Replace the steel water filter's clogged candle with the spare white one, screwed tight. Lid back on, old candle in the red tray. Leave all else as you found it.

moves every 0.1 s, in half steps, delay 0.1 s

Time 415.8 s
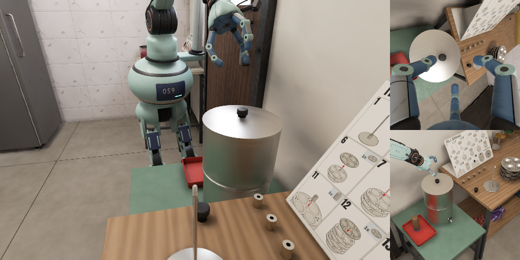C528 R523526403528578444440468427080t500452647i541524646m459524647e475423501

hold
hold
hold
hold
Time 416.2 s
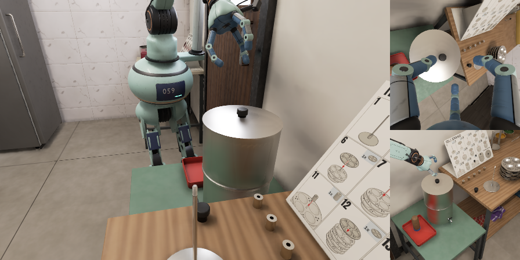C528 R523526403528578444440468427080t500452647i541524646m459524647e475423501

hold
hold
hold
hold
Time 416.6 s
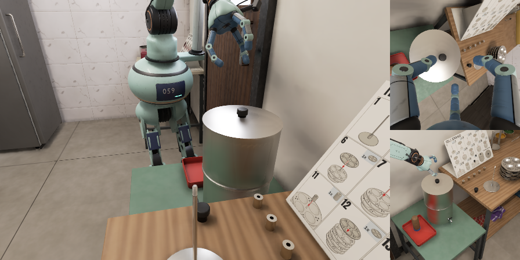C528 R523526403528578444440468427080t500452647i541524646m459524647e475423501

done
